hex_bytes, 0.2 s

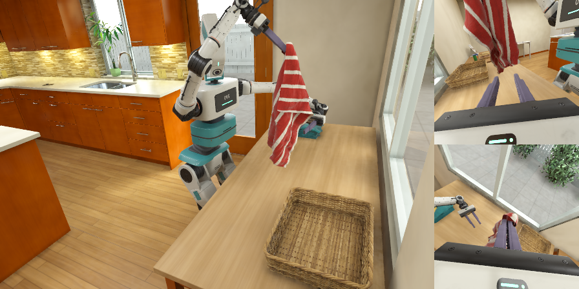R 279 130 1211, 69 71 -16, -4 -18 -98, 3. L 412 577 1352, -68 17 -71, -72 0 69, 43. Base. Camera 1558, -3 42 91, 100 8 0

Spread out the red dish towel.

7FE8088008A382B757F4880C8277FD8218007FBAA3800800800
